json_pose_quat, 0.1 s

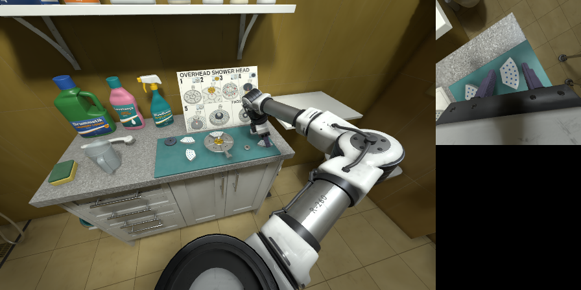R 758 -239 40, -4 -44 -90, -100 9 0, 56. Camera 252 -1 501, 72 -1 -70, -1 -100 0
{"arm": {"position": [0.758, -0.239, 0.040], "rotation": [0.168, 0.656, -0.719, 0.155], "gripper": 0.056}}

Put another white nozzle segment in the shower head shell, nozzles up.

{"arm": {"position": [0.758, -0.240, 0.032], "gripper": 0.035}}
